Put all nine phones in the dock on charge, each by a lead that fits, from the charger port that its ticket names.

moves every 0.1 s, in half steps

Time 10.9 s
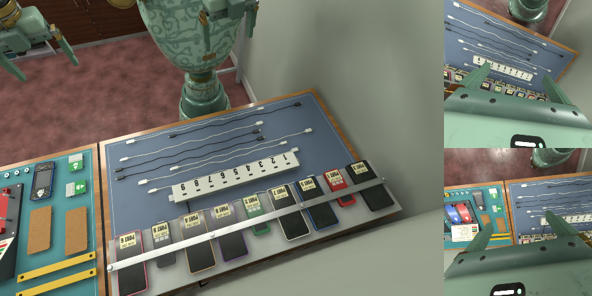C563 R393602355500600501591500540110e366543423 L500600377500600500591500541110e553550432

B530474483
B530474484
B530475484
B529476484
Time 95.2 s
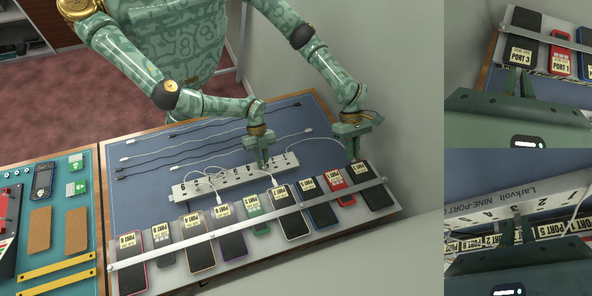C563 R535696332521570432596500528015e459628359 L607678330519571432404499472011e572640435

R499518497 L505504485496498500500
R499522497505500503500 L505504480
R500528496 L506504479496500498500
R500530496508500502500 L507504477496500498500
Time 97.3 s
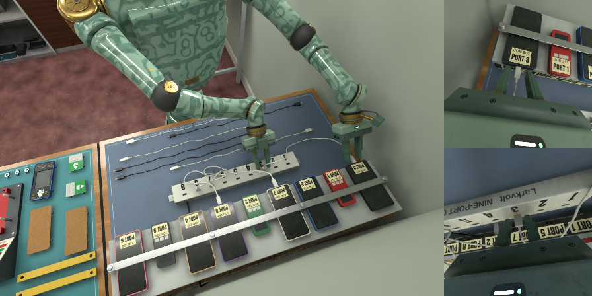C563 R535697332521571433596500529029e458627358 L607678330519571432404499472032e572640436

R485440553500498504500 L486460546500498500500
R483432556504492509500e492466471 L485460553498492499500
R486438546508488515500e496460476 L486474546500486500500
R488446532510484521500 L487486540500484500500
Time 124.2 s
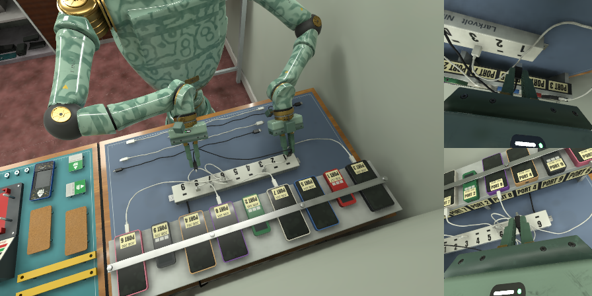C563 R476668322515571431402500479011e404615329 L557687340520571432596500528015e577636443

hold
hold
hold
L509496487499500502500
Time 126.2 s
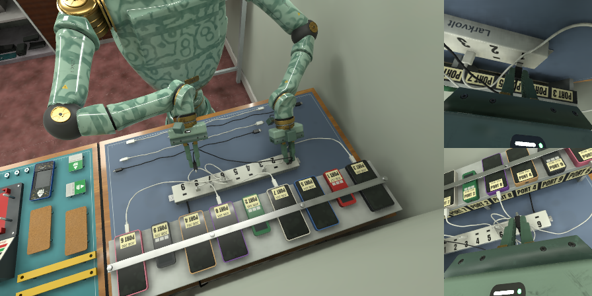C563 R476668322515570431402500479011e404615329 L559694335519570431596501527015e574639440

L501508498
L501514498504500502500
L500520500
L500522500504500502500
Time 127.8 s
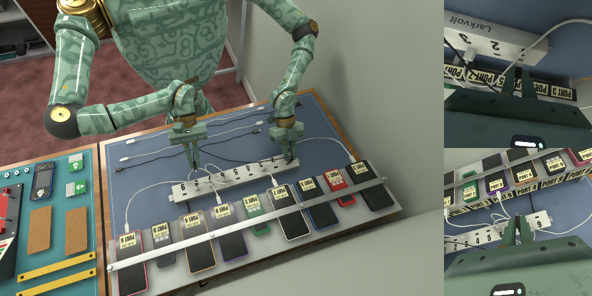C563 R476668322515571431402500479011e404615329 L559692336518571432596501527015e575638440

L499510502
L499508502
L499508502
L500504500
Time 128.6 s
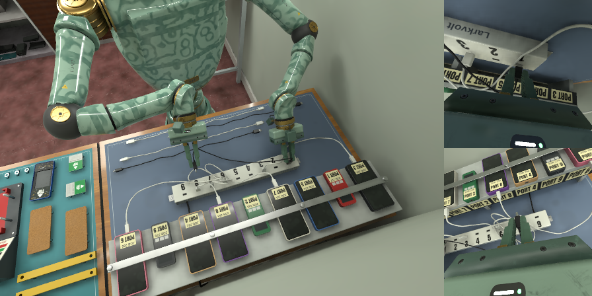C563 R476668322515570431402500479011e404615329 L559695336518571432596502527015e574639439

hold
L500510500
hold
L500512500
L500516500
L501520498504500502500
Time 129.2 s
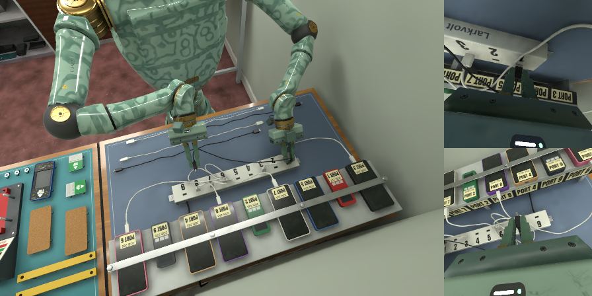C563 R476668322515570431402500479011e404615329 L559695336519571432596501527015e574639439

L501524498
L501528498505500503500
L501526498
hold
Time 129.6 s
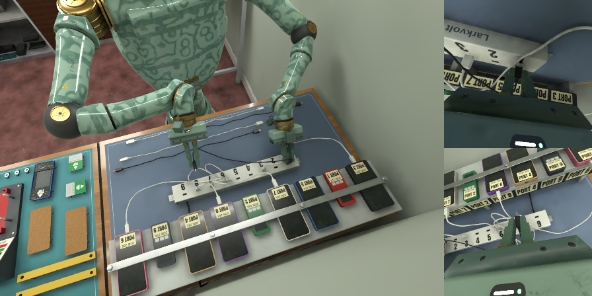C563 R476668322515570431402500479011e404615329 L559696336518571432596501527015e574639439

hold
L500510500502500501500
L499498502500500500500
L499496502500500500500
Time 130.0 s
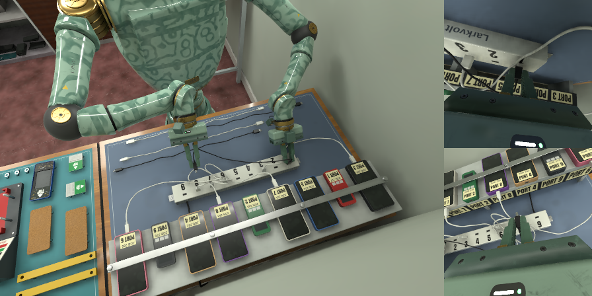C563 R476668322515571431402500479011e403616329 L559696336518571432596501527015e574640440

hold
hold
hold
L499494502500500500514
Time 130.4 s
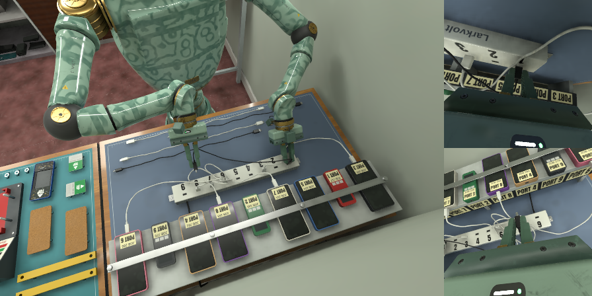C563 R476668322515571431402500479011e403615329 L559696336519571432596501527015e574640440

hold
L499496502
hold
L498498504
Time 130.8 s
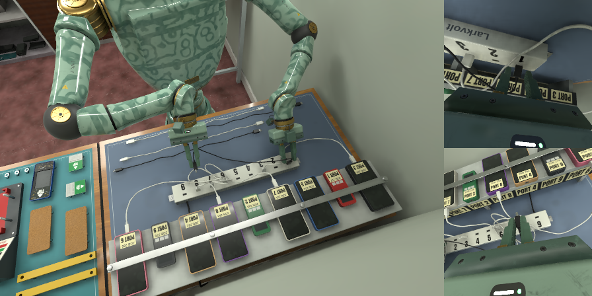C563 R476668322515571431402500479011e404615329 L559695336519571432596501527029e574639440

L494478521
L488456541
L487444547
L487438545e523470530
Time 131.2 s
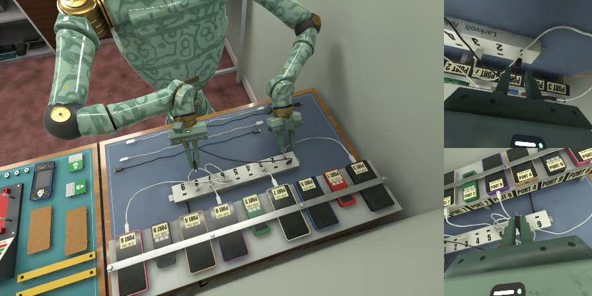C563 R476668322515570431402500479011e404615329 L556685344519571432596501527029e577637445

L478438538
L472442533
L465444529
L456446525
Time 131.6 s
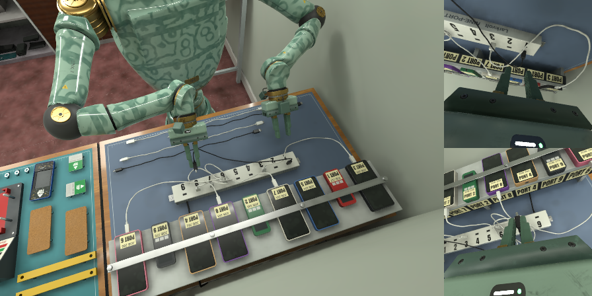C563 R476668322515571431402500479011e403615329 L549673351518571432596501527029e581632449

L439456519
L428472513
L452486507
hold
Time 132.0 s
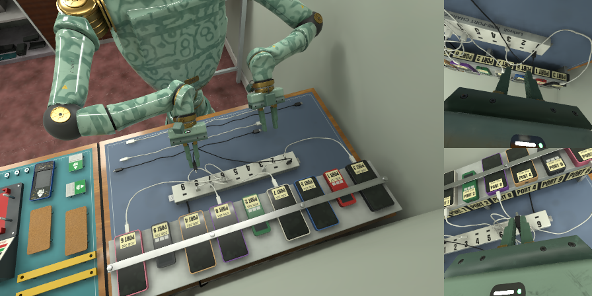C563 R476668322515571431402500479011e404615329 L538668354519571432596501527029e578635444

L498498499
L500500500
hold
hold
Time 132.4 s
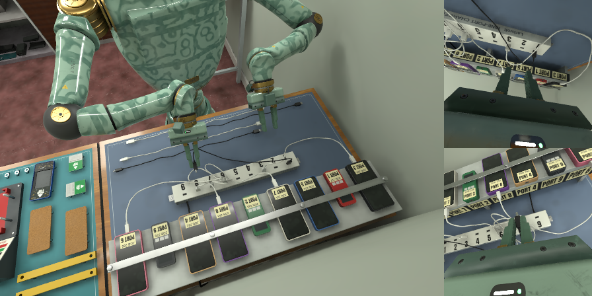C563 R476668322515571431402500479011e404615329 L538668354519571432596501527029e578635444

L499500502
hold
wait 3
Le483530512
Le468556520
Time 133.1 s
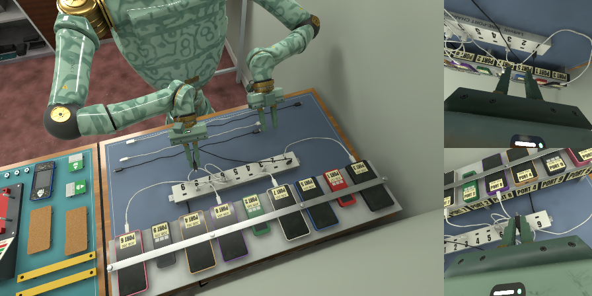C563 R476668322515571431402500479011e403615329 L538668354518571432596501527029e577637445

Le463562520
Le458560517
L498500499e452560516
Le445558515
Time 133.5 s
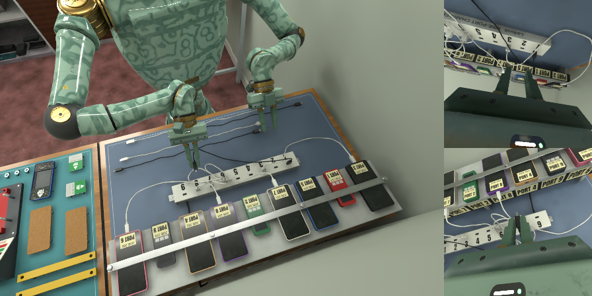C563 R476668322515571431402500479011e403615329 L538668354518571432596502527029e567651449

Le452546512
hold
hold
hold
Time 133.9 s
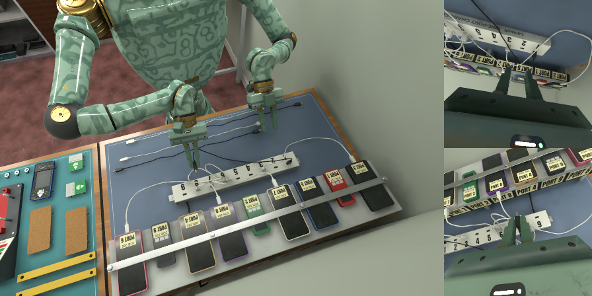C563 R476668322515571431402500479011e404615329 L538668354518571432596501527029e561656450

B501501504
B502503515
B504507529
L504500502 B506510542
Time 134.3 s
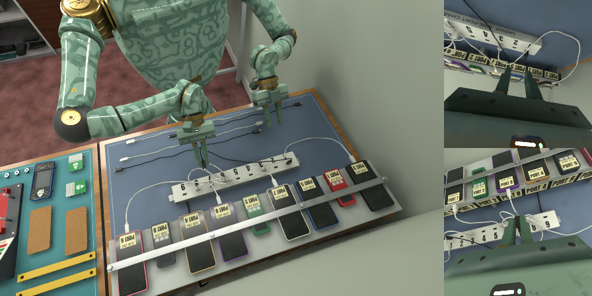C563 R485668323519570432404500473011e410615327 L546668359523571433594501533029e563656455

B507513554
B508515563
B509517569
B509517571
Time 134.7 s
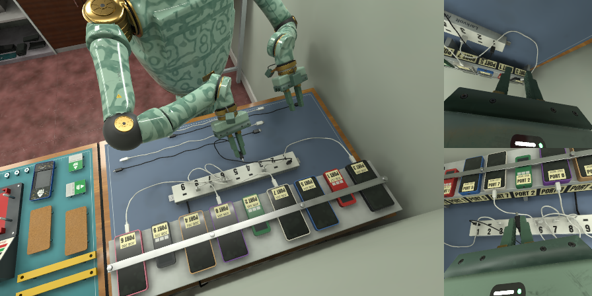C563 R516668333532571437411500455011e440615322 L569668379535571439586501551029e566656475

B509517571
B509516568
B508515561
B507513552
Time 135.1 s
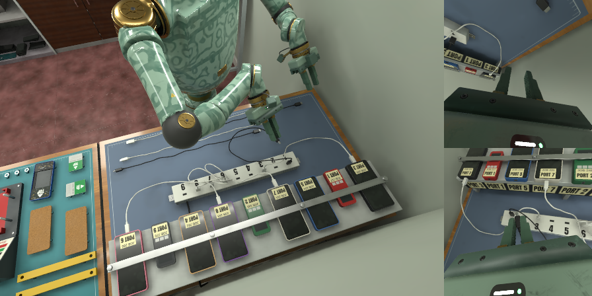C563 R545668348544571444421500438011e474615322 L587668404547571447574501567029e565656498

B505510540
B504506527
B502503512
hold
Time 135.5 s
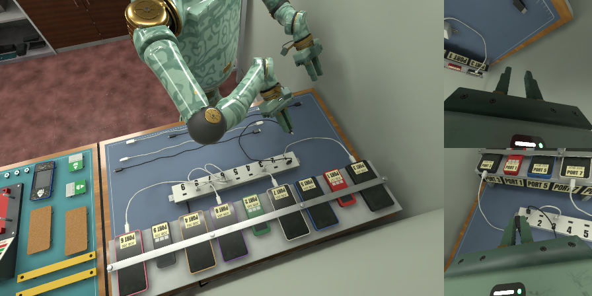C563 R554668354548571447426500433011e488615324 L592668413550571450569501572029e564656508

hold
hold
hold
R529506490500512500500
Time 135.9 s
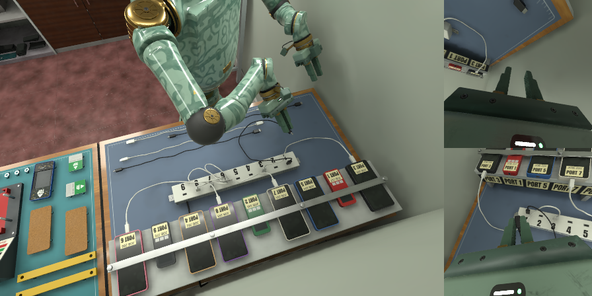C563 R555668354547571447425500434011e488615324 L592668413550571450569501572029e564656508

R556512480500524500500
R567514478500528500500
R564512477500530500500
R556514475500532500500
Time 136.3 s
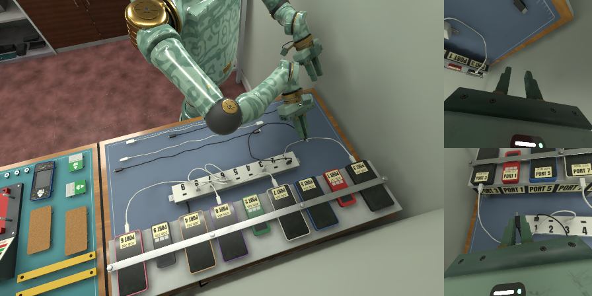C563 R569672349533571438412499452011e498617332 L592668413550571450569501572029e564656508

R548516471500530500500
R544518464501528497500
R539522460501524497500
R530526451500516500500
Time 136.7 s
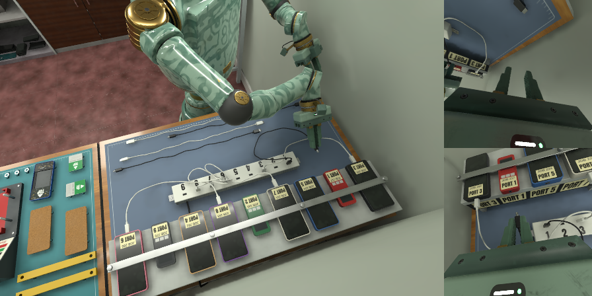C563 R578677340521571433404500471011e506619341 L592668413550571450569501572029e564656508

R521526448500508500500
R509516466
R501506487
R499500498
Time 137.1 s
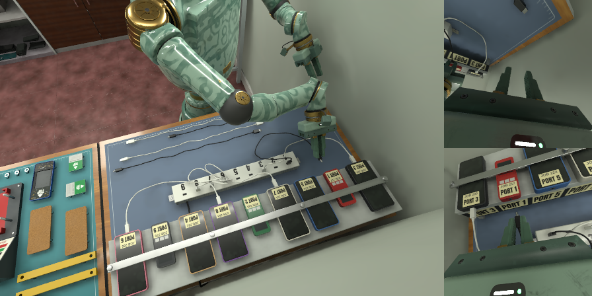C563 R580680334519571432404500473011e507621342 L592668413550571450569501572029e564656508

hold
hold
hold
R510496486
R518494473500498500500
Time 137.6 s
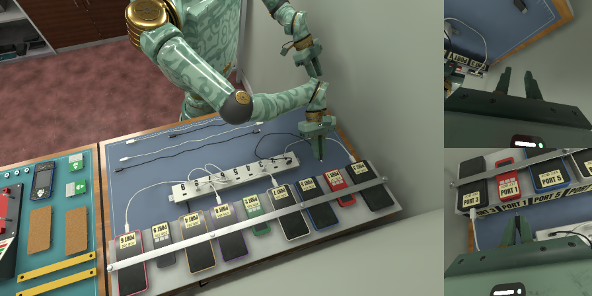C563 R581679333519571432404500473011e507621342 L592668413550571450569501572029e564656508

R517494472
R514496474499498498500
R508498480
R505498485
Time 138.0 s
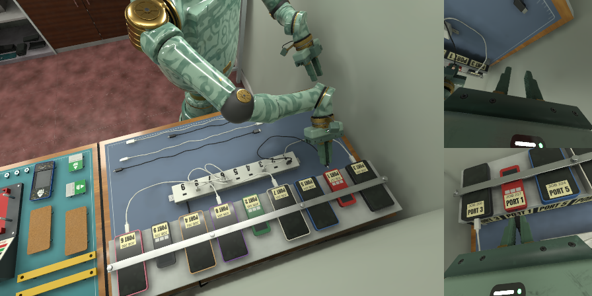C563 R584679328520571432404500472011e507620342 L592668413550571450569501572029e564656508

R502500489
R500504493
R500504493
R502500489497498499500
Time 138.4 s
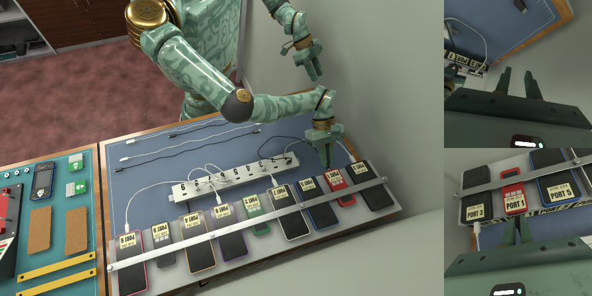C563 R585679326520570432404500471011e507620342 L592668413550571450569501572029e564656508

hold
hold
hold
R505500485
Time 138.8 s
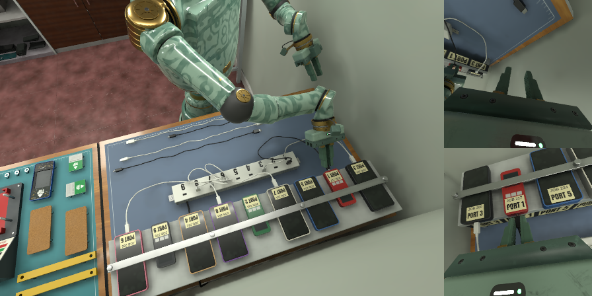C563 R585679325521570432404500471011e507620342 L592668413550571450569501572029e564656508

R506502477
R506502480496500498500
hold
hold
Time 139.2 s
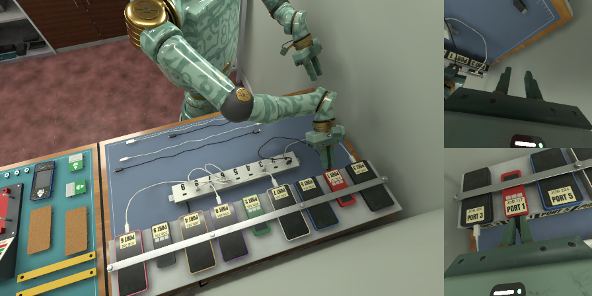C563 R585679324521570431404500471011e507620343 L592668413550571450569501572029e564656508

R501498494502500499500
R498498501503500501500
R499498503
hold
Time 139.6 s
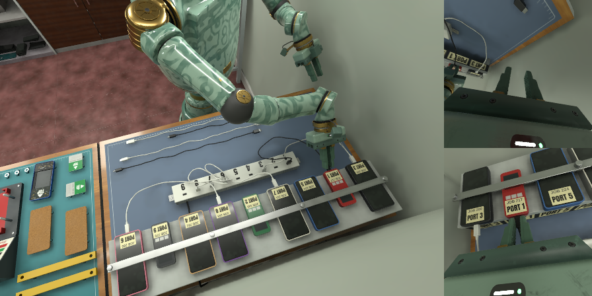C563 R585679324521571432404500471011e507620342 L592668413550571450569501572029e564656508

hold
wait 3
R498498504
R499496506
hold
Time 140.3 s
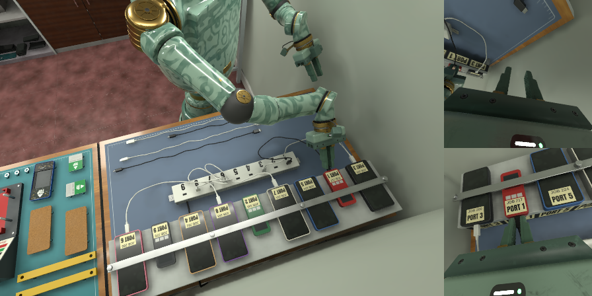C563 R585679324521570432404500471011e507620342 L592668413550571450569501572029e564656508

hold
Le491508497
L498498501e471524488
Le456536481
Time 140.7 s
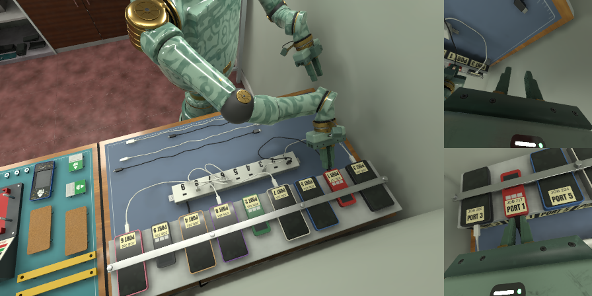C563 R585679324520570432404500471011e507620342 L592668412550571450570502572029e561659507

Le458534480
hold
hold
hold
R499496506502500499514
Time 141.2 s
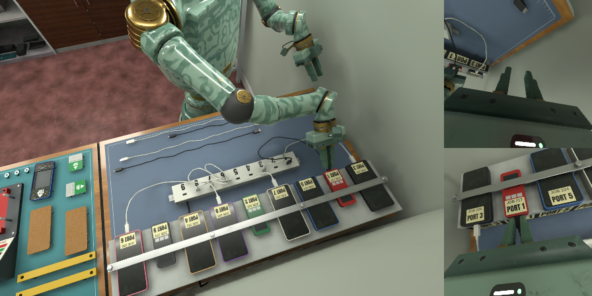C563 R585679324521570432404500471011e507620342 L592668413550571450569501572029e556663504

hold
R499496506500500500500
hold
hold
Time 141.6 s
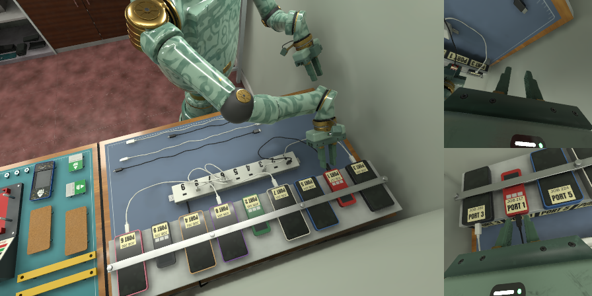C563 R585679325521571432404500471025e507620342 L592668413550571450569501572029e556663504

R492486513 L500500500508506502500
R478464536e492480484 L502502499520514501500
R460458545 L502502499528518503500
R444468539 L502502499531518504500
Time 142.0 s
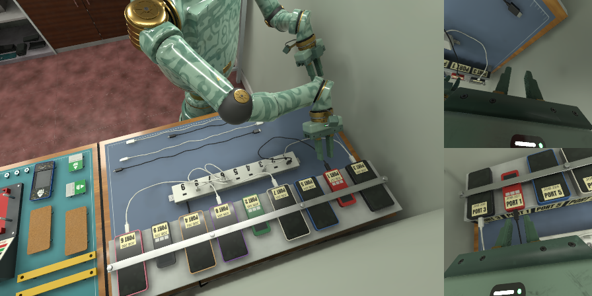C563 R581673331521571432404500471025e505617339 L592669413545578456575494565029e559661500

R433480532 L501502497531518504500
R425486528 L500502500531520504500
R418490525 L500500500529520505500
R413494521 L501498502529518505500
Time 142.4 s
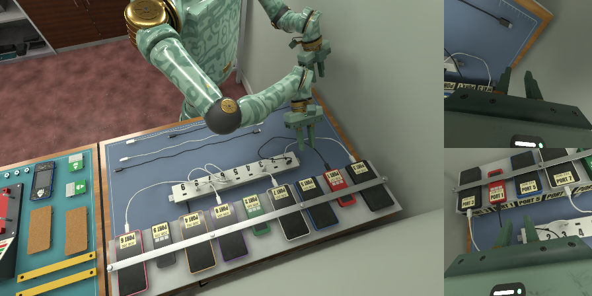C563 R565670337521571432404501470025e497616331 L592669412537588469585482550029e565657492

R412496519 L503498501531518504500
R412498519 L502498499531520504500
R433498515 L503498501523514502500e527474480
R468500506 L501500502510506501500
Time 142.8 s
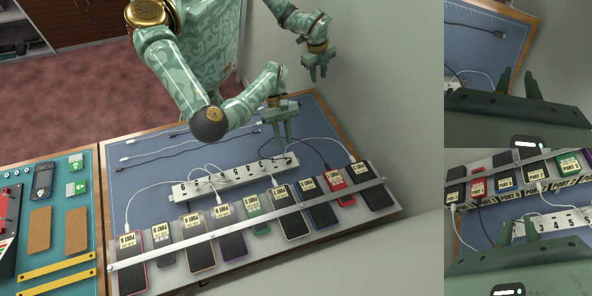C563 R548669341522571433404501470025e489615325 L593669412532593484591475534029e571652486

hold
hold
hold
hold
hold
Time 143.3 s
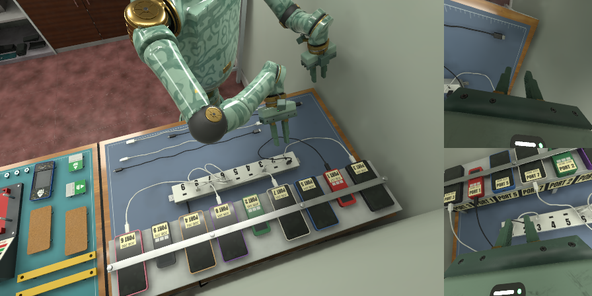C563 R547669341521571432404500471025e489614325 L593669412532594484591475533029e571651486

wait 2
B500500499
B499499493
B498497482
L497498499 B497494469
